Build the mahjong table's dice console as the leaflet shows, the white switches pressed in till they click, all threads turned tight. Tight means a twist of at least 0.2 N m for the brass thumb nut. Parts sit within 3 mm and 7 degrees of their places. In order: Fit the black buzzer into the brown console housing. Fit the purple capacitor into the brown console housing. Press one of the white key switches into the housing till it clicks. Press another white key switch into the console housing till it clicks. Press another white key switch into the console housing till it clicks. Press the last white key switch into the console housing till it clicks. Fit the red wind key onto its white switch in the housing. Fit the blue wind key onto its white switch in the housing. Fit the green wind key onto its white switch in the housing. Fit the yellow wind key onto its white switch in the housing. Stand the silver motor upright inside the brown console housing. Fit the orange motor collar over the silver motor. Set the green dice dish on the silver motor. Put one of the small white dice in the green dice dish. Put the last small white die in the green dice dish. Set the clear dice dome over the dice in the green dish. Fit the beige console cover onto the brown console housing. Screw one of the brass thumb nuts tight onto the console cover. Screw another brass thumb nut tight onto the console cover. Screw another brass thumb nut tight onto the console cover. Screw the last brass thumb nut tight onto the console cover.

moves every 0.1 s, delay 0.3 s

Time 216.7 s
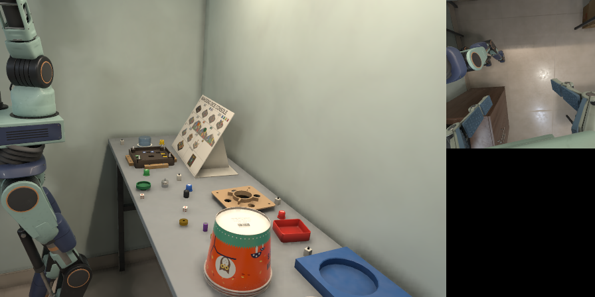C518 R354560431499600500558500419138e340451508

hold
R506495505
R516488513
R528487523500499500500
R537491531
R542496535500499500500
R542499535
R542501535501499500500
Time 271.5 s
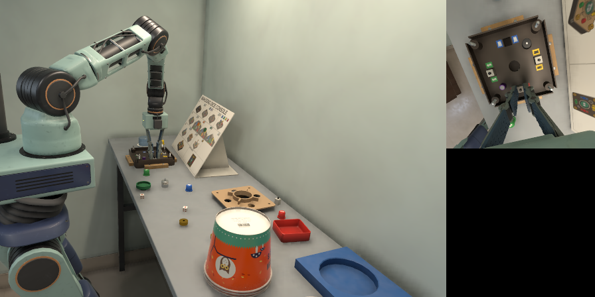C518 R434620597500600500591500541015e440500526

R500500500
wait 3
R500500500500500500510
R500500500500500500507
hold
hold
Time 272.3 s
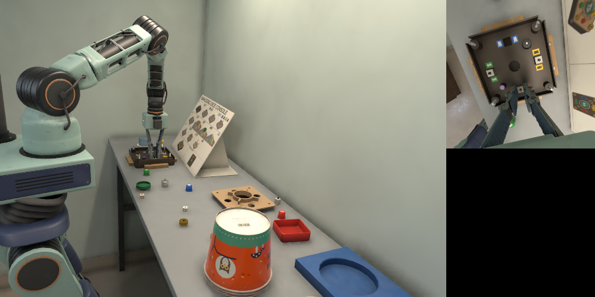C518 R434620597500600500591499541015e440500526

R500497500
R501483500
R504470497
R516467489499498500500
R530471480499496500503
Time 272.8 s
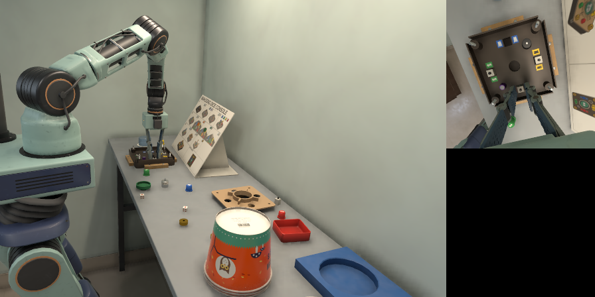C518 R434619597500600500591499541022e440498525

R539479475500495500500
R541485473500495500500
R543489471499496500500
R544491471499496500500
R544493471500496500500
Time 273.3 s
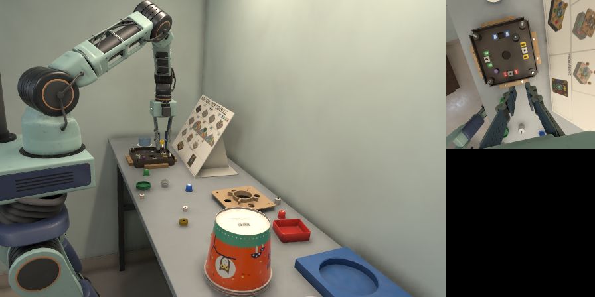C518 R450604587501600500588499547025e447487512

R543495471500496500500e520499473
R543496472500496500500
R545497471499496500500
R545498471499496500500
R544499471500496500500
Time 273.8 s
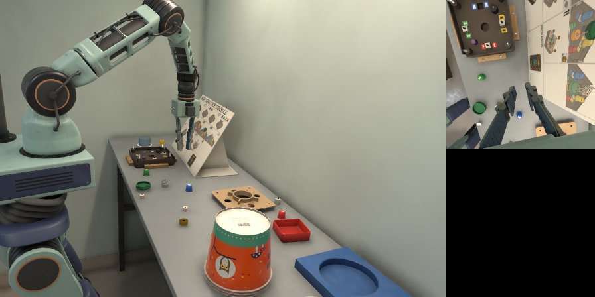C518 R474600571501600500584499554025e458485498

R543500471500496499500
R544500471500496499500
R544501471500496500500
R545502471500497500500
R544504471499497499500
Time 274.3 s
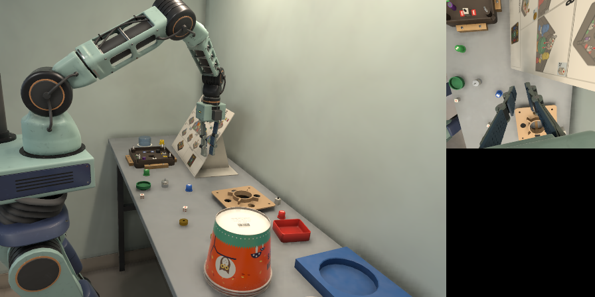C518 R498599556501600500580500560025e466487486

R544504471499496499500
R544505471500496500500e515520483
R545506471500496499500
R544508471500496499500
R542509472500496499500
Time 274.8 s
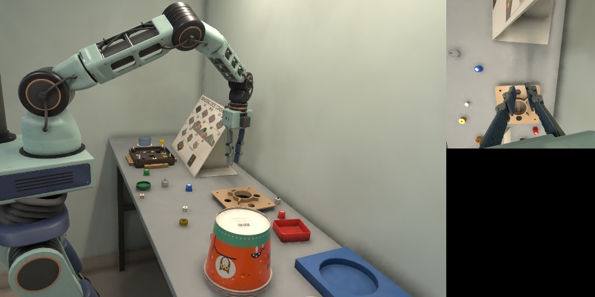C518 R520601542500600499576500565025e473496478

R543512471500496499500
R543515472500496499500
R538520475500496499500
R531525480500497499500
R518525489
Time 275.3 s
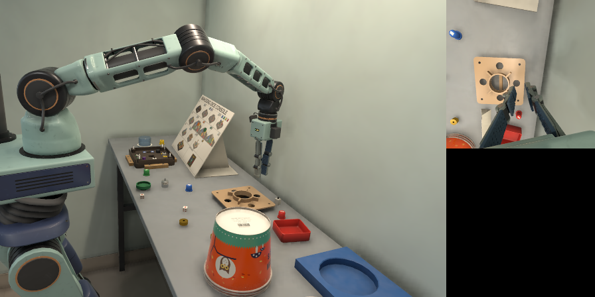C518 R544606526500600499571500571025e480511474

R508522496
R502517499
hold
R500503501498500504500
hold
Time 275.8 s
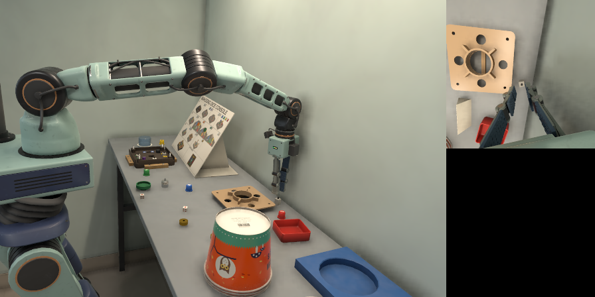C518 R555616519504600501568497573025e482520474

hold
R500503502499507505505
R500505503499514505500
R500507502498517505500
R500509502498516506500
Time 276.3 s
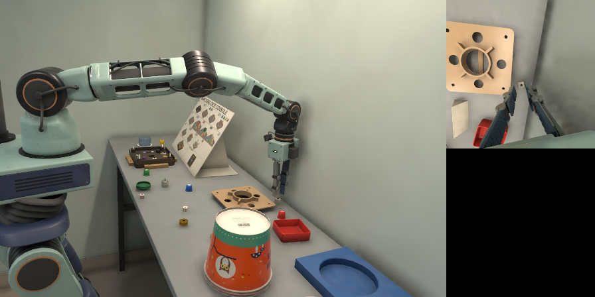C518 R555617519504600501569497572025e482521474

R499513501499510506500
R500516500
R499513500499501505479
hold
hold
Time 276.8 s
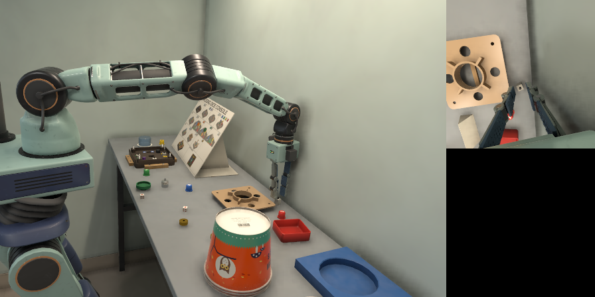C518 R555621520503600500584497554030e482525477

hold
R498503501
hold
R496496502
R491482504
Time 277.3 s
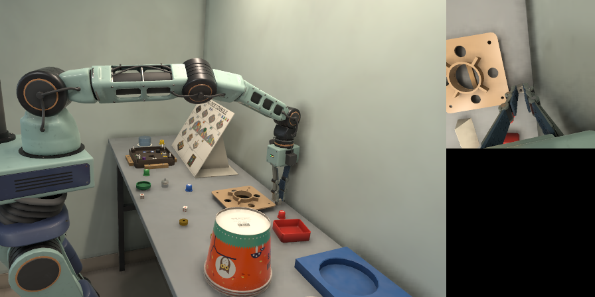C518 R555623520504600500585497553015e482525477

R481473510e497472494
R466472515500501501500e495458488
R456480517500502500500
R452484518
R451488519500501501500
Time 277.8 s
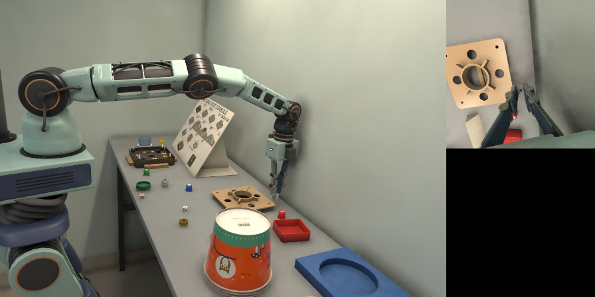C518 R549615523500600499584501554015e481515475

R452491519500502501500
R452493521
R452493522500501501500
R453494523500501501500e488481508
R453496524501502501500
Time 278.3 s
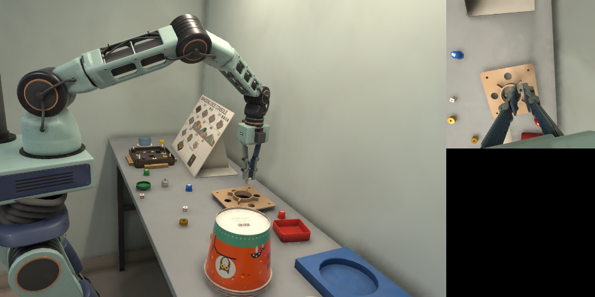C518 R523608532501600499586500551015e474495475

R453497525
R455496526500501501500
R456497528
R457498528500501501500
R458498530500502500500
